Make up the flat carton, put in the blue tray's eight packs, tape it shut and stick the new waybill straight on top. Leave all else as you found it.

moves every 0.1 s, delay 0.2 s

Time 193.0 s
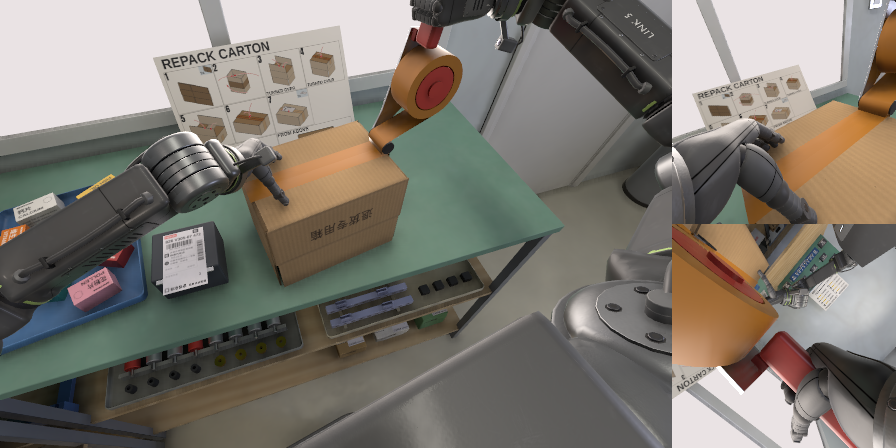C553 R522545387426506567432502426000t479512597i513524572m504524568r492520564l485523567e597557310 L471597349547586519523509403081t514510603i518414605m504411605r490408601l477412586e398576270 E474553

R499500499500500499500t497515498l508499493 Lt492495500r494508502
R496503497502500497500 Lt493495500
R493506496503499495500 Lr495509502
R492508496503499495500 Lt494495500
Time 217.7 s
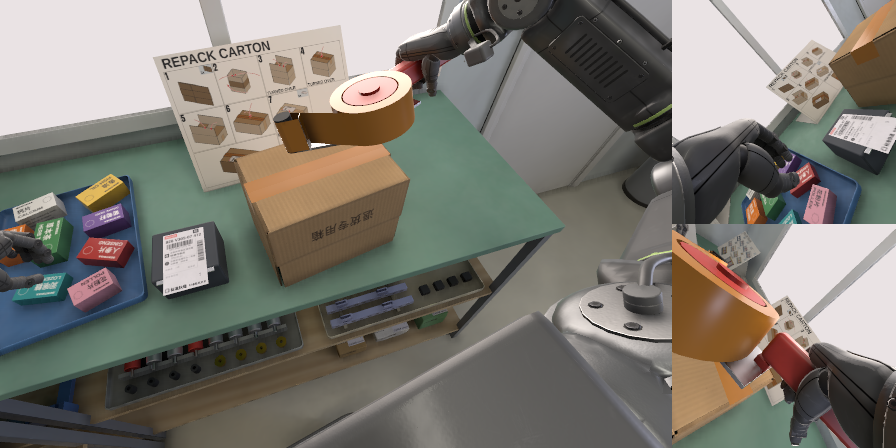C553 R524574371492599506419490558002t480509597i514524573m504524568r492519564l486521567e598560308 L391599307502596529495529405014t513474604i517447605m503447605r489447602l477445592e369549201 E474553

E408470
E387463
R501498498 E386463
E404469
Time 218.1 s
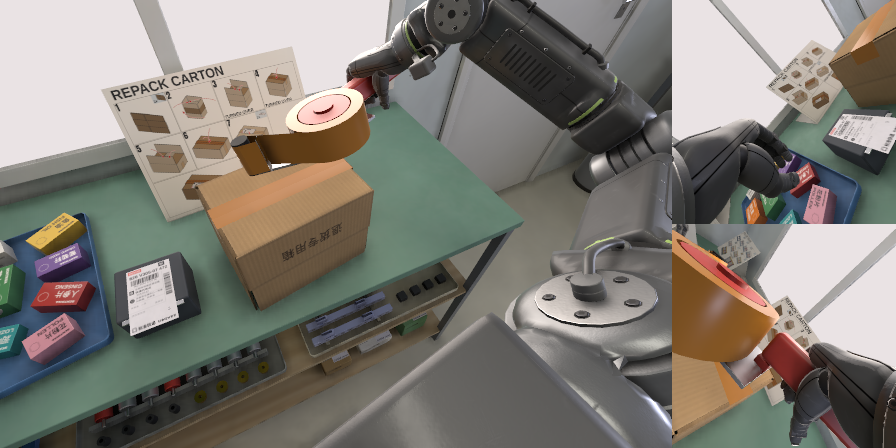C550 R499575374491599505410490543002t480509597i514524573m504524568r492519564l486521567e582561325 L380600287497596529512529405014t513474604i517447605m503447605r489447602l477445592e376550178 E463550

E438480
hold
hold
hold
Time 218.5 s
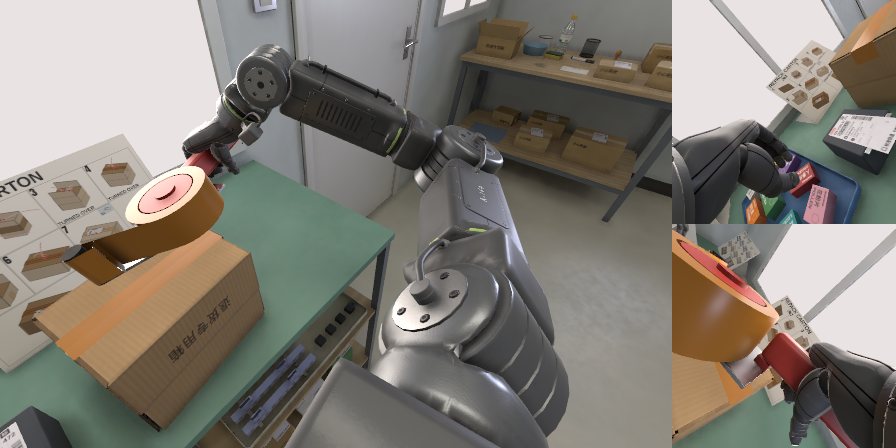C542 R440577361490599500401490502002t480509597i514524573m504524568r492519564l486521567e536563351 L367602233485596525550529418014t513474604i517447605m503447605r489447602l477445592e408553133 E439542

hold
hold
hold
R486497519501505506500
R471497539504510513500
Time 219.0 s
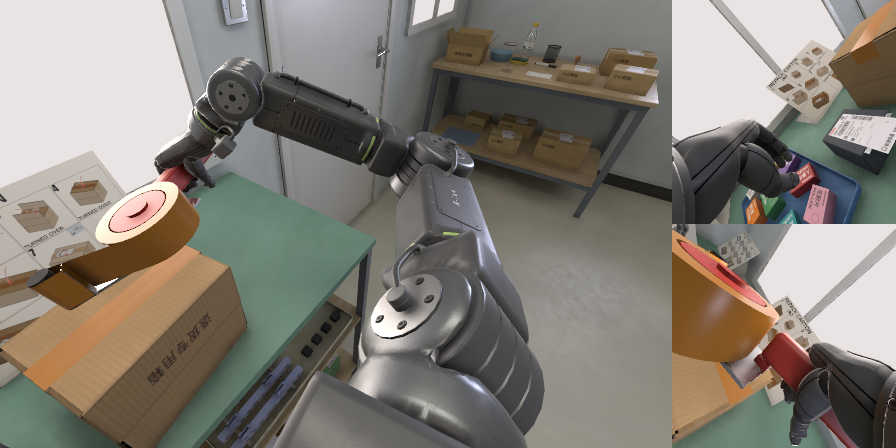C541 R435578359490599500401490498002t480509597i514524573m504524568r492519564l486521567e531564353 L367603228484596524553529421014t513474604i517447605m503447605r489447602l477445592e413553129 E437541

R463501556506516521500
R466507563506520526500
R480516564505524530500
R497524561504527532500
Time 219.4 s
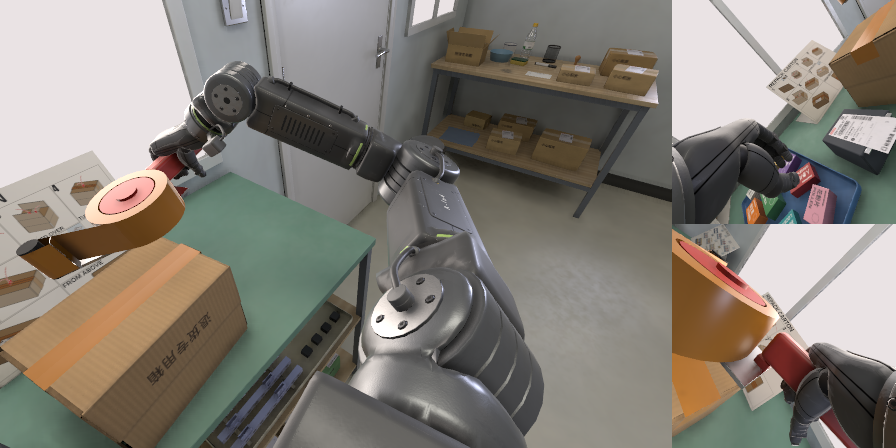C541 R426578371477597506403476508002t480509597i514524573m504524568r492519564l486521567e527567353 L367603228484596525553529421014t513474604i517447605m503447605r489447602l477445592e413553129 E437541

R519534554502528531500
R534540544499527528500e541513486
R546545534496524522500e539530479
R554548529494522516500e535548471
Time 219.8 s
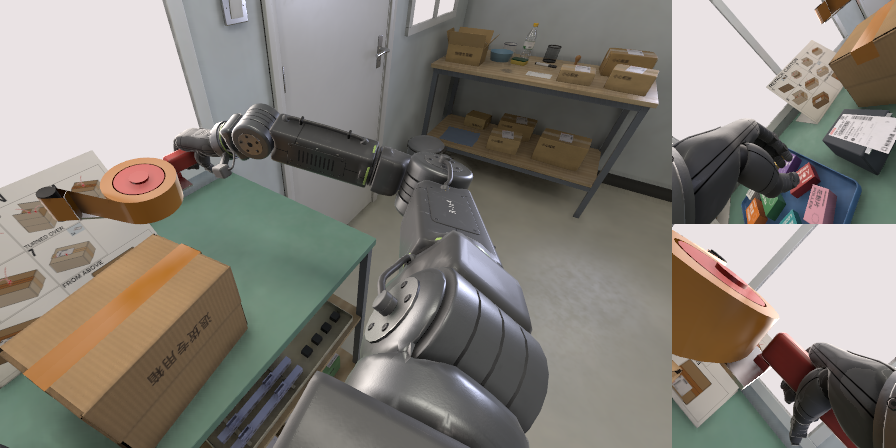C541 R424586391451585521422447532002t480509597i514524573m504524568r492519564l486521567e533570351 L367603227484596525553529421014t513474604i517447605m503447605r489447602l477445592e413553129 E437541

R561550529493522509500e531551468
R565550531492522503500
R566549532491521497500
R564548532491520492500
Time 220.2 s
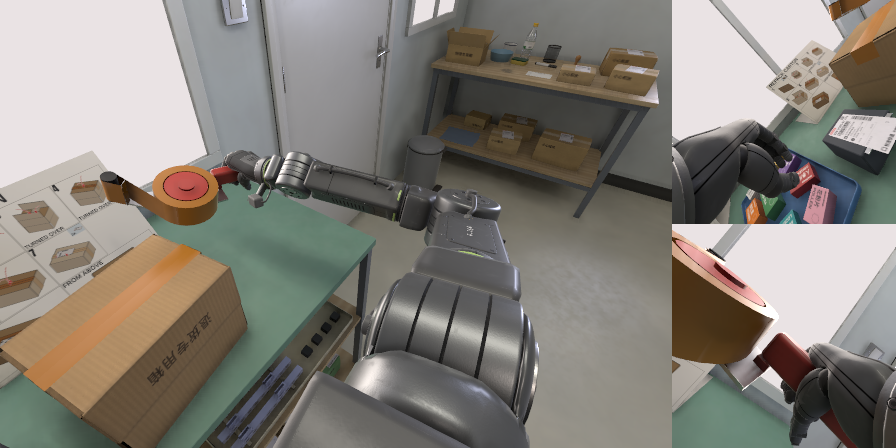C541 R440601401443577530442437551002t480509597i514524573m504524568r492519564l486521567e544581344 L367603227484596525553529421014t513474604i517447605m503447605r489447602l477445592e413553129 E437541

R563547532491520489500
R561546533492519486500
R560545532492519484500
R557545530493517483500
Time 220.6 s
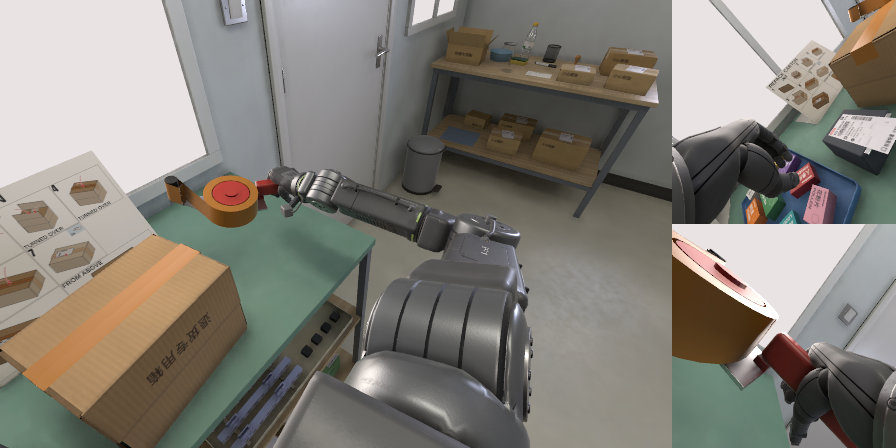C541 R462618413459585534451448570002t480509597i514524573m504524568r492519564l486521567e551588336 L367603228484596525553529421014t513474604i517447605m503447605r489447602l477445592e412553129 E437541

R551544525494515484500
R542544520495512487500
R530542513496509491500
R519540507497506494500
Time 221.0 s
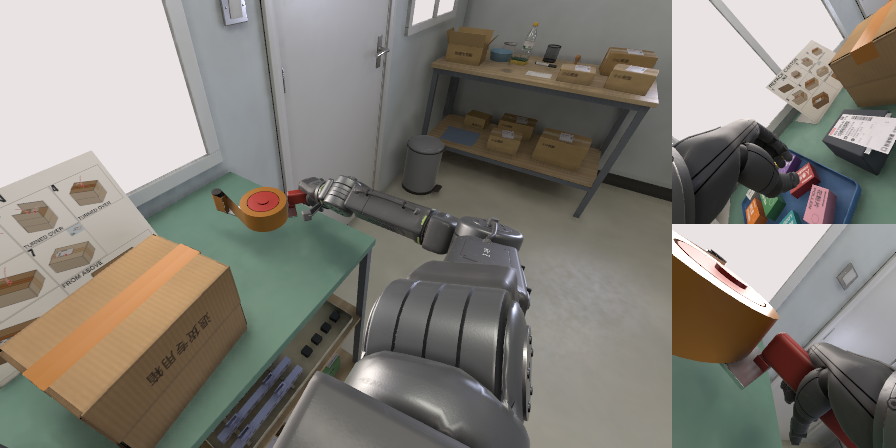C541 R478632421478592533455460580002t480509597i514524573m504524568r492519564l486521567e551588336 L367603228484596524553529421014t513474604i517447605m503447605r489447602l477445592e412553129 E437541

R510536502
R504532500
R502526499
R501520499
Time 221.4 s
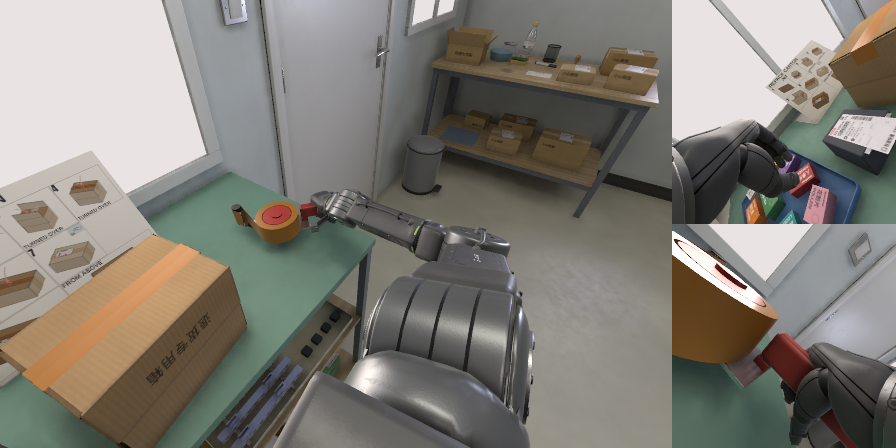C541 R484645424487594532457466583002t480509597i514524573m504524568r492519564l486521567e548592335 L367603227484596524553529421014t513474604i517447605m503447605r489447602l477445592e412553129 E437541

R500512498
hold
Rt499511500
Rt500511501
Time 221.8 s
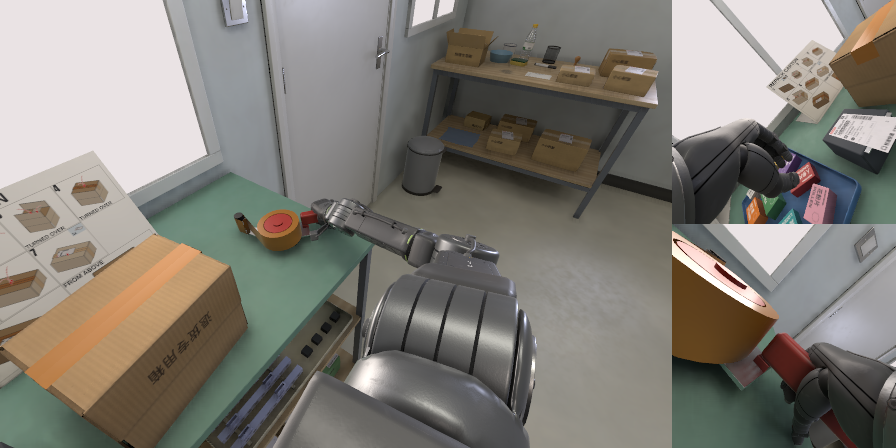C541 R484650425488594533457466583001t477511596i514524573m504524568r492520564l486521567e545596336 L367603228484596525553530421014t513474604i517447605m503447605r489447602l477445592e413553130 E437541

Rt501511501
hold
R503507499497502502500t500505500i500499498m500499497r500499497l504500497
R504505497491506501500t500499500i500499500m500499500r501500500l499500500
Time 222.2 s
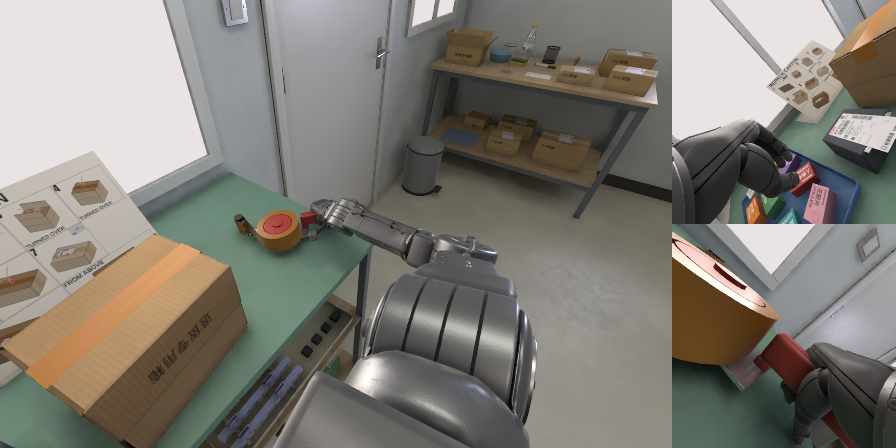C541 R484650425489594532456466583000t477511596i514524573m504524568r492520564l486521567e544596336 L367603228484596525553530421014t513474604i517447605m503447605r489447602l477445592e412553131 E437541

R505503495485509499500t500498500i500501501m500501501r501501500l498500500
R505500494481512498500t499495500r502502501l498501500e496483514
R505498492479513497500t499493499i500502500m500502500l500501500
R504496491480513496500t500493500i501502502m500502502r501502503l501502502
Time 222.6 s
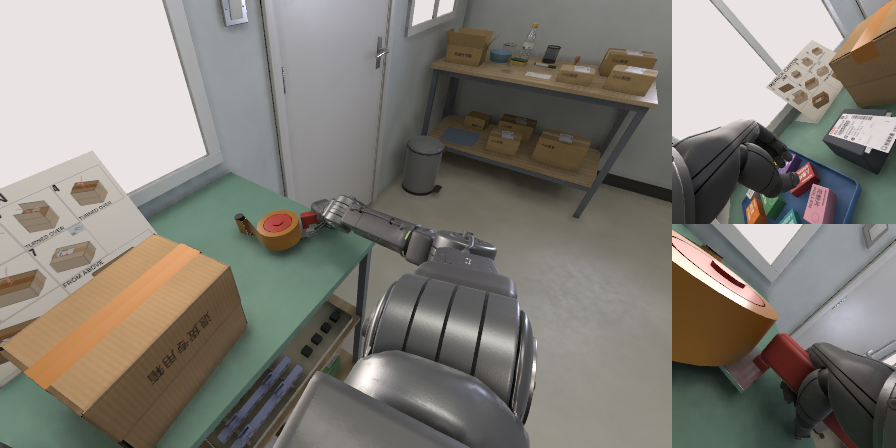C541 R485650423494597522462477590000t478513596i514525574m504525570r492521566l482522569e544594337 L367603228484596525553529421014t513474604i517447605m503447605r489447602l477445592e412553130 E437541

R504495492483510496500t518488506i504518522m500513519r499515520l496512514
R503494494488507497500t522488507i505536528m500532530r499534530l492532521
R502496495492504498500t518492506i503541524m499535527r501533526l489529517
Rt512497503i501522509m500518511r502514509l493521508
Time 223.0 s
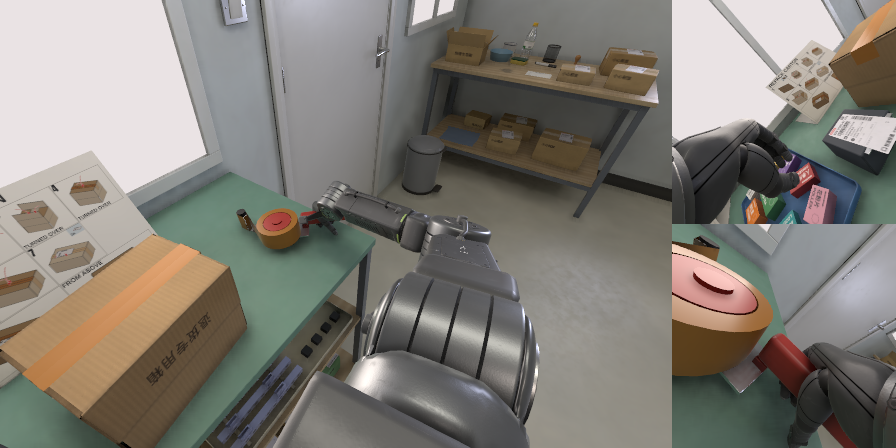C541 R486650420499600505473495596017t486502600i517534588m504531581r490528579l482531579e542591340 L367603228484596524553529421014t513474604i517447605m503447605r489447602l477445592e412553129 E437541

Rt508500502i499507502m500509503r500508503l501512502
Rt510501502i499503501m500510503r500510503l502510501
Rt509501501i499506501r499514504l503514501
Rt507502500i500507501m499511503r498515503l503514501
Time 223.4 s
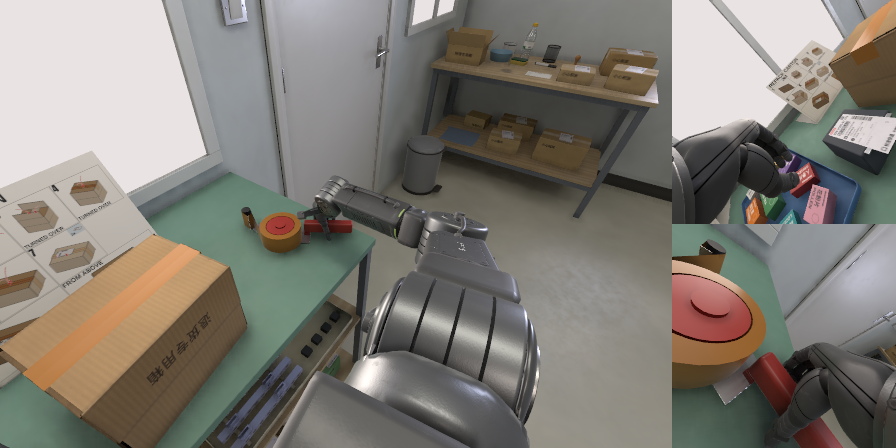C541 R486649419500600500475500597052t503497604i519564604m504558601r493553598l473558591e541590341 L367603228484596525553529421014t513474604i517447605m503447605r489447602l477445592e412553129 E437541

R501498500t504503499i500505500m500507501r498512502l501510500
R501496500t503503499m500505501r498508501l502505499
R501487499t502503500i500502500
R500472499t501504500r499502500l501503499
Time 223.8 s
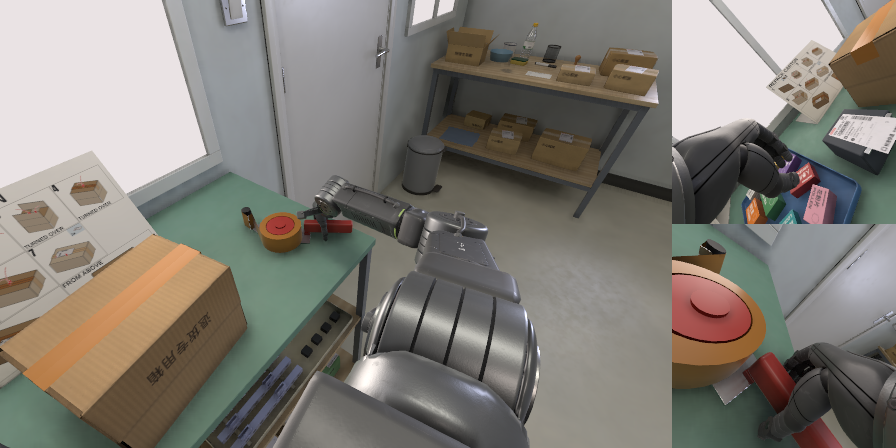C541 R486649419500600500475500597059t511500604i518572605m504571605r491571602l475573592e541590341 L367603228484596525553529421014t513474604i517447605m503447605r489447602l477445592e412553129 E437541

R501458499t500504500
R500446499
R500451498t500502500
R500466498
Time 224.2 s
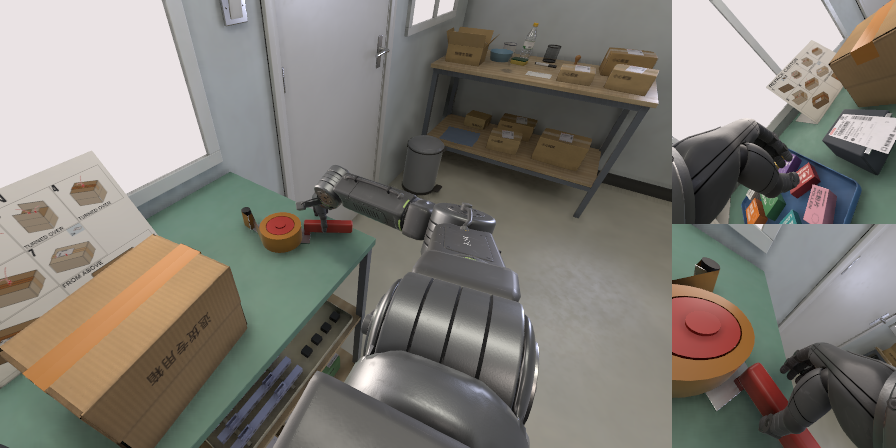C541 R486641419500600500475500597056t512504604i518573605m504573605r489573602l477573592e543586342 L367603228484596524553529421014t513474604i517447605m503447605r489447602l477445592e412553129 E437541

hold
hold
hold
hold
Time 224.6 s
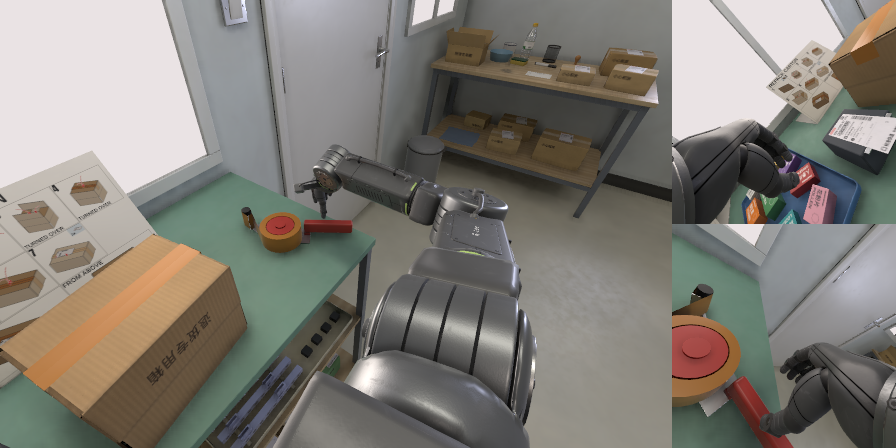C541 R486631419500600500475500597055t512505604i518573605m504573605r489574602l477574592e546580343 L367603228484596525553529421014t513474604i517447605m503447605r489447602l477445592e412553130 E437541

hold
R501496499e500494501 L500496499e500499500
R501490499e500489501 L500491499e500493500
R501482499e500481501 L501483499e500485500
R500474499e500476501 L501475498e500477500
